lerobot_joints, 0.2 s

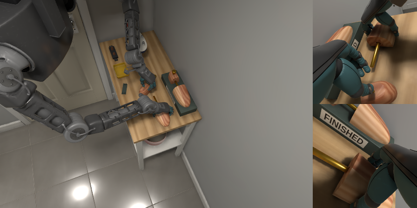R joints 23 4 -51 67 11 -43 16, 514 50 21, 0 0 -100, 84 55 0, 79, tips 16 0 125, 21 94 125, 4 93 126, -12 91 122. L joints 52 53 -102 115 14 -54 79, 394 170 90, -10 3 -99, -97 22 10, 24, tips 15 -27 124, 23 -67 125, 6 -66 125, -10 -41 66. Torso joints 631. Base. Camera 558 -513 1108, -7 49 -87, 98 21 4
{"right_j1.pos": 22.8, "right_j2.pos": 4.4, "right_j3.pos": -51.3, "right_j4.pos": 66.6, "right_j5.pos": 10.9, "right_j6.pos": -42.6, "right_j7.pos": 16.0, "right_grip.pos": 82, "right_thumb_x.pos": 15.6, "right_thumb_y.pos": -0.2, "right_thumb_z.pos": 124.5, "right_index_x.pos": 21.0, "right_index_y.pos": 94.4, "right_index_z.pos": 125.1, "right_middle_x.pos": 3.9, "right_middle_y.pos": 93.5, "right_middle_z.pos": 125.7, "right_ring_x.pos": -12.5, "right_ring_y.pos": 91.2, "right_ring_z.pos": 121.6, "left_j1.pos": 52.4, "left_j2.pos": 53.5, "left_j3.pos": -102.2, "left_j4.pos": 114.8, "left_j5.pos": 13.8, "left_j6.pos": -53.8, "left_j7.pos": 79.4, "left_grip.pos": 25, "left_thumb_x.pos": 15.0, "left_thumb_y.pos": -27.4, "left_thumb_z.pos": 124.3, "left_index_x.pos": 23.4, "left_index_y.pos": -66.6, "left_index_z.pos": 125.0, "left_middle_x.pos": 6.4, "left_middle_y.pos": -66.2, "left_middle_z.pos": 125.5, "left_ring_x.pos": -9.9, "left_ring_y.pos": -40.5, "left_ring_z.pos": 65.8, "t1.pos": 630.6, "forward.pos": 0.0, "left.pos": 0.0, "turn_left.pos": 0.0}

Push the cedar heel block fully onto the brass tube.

{"right_j1.pos": 22.8, "right_j2.pos": 4.5, "right_j3.pos": -51.3, "right_j4.pos": 66.7, "right_j5.pos": 10.9, "right_j6.pos": -42.6, "right_j7.pos": 16.0, "right_grip.pos": 67, "right_thumb_x.pos": 14.8, "right_thumb_y.pos": 31.8, "right_thumb_z.pos": 122.5, "right_index_x.pos": 20.7, "right_index_y.pos": 76.4, "right_index_z.pos": 125.5, "right_middle_x.pos": 4.7, "right_middle_y.pos": 83.5, "right_middle_z.pos": 124.7, "right_ring_x.pos": -12.5, "right_ring_y.pos": 86.9, "right_ring_z.pos": 121.7, "left_j1.pos": 50.9, "left_j2.pos": 57.1, "left_j3.pos": -103.4, "left_j4.pos": 116.7, "left_j5.pos": 6.7, "left_j6.pos": -48.0, "left_j7.pos": 77.7, "left_grip.pos": 25, "left_thumb_x.pos": 14.9, "left_thumb_y.pos": -27.5, "left_thumb_z.pos": 124.3, "left_index_x.pos": 24.0, "left_index_y.pos": -67.1, "left_index_z.pos": 125.0, "left_middle_x.pos": 6.3, "left_middle_y.pos": -66.2, "left_middle_z.pos": 125.4, "left_ring_x.pos": -9.9, "left_ring_y.pos": -40.5, "left_ring_z.pos": 65.9, "t1.pos": 630.6, "forward.pos": -0.1, "left.pos": 0.0, "turn_left.pos": 0.0}
